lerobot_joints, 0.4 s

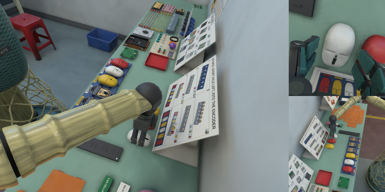R joints 100 31 71 90 98 75 -121, 820 -89 52, 2 0 -100, 4 100 0, 74. Torso joints 578. Camera 837 -395 632, -7 66 -75, 96 25 13
{"j1.pos": 100.1, "j2.pos": 31.0, "j3.pos": 70.7, "j4.pos": 90.4, "j5.pos": 97.5, "j6.pos": 75.4, "j7.pos": -120.7, "grip.pos": 66, "t1.pos": 577.6}

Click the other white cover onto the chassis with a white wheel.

{"j1.pos": 98.8, "j2.pos": 30.9, "j3.pos": 70.0, "j4.pos": 90.2, "j5.pos": 96.5, "j6.pos": 73.8, "j7.pos": -120.6, "grip.pos": 66, "t1.pos": 577.6}
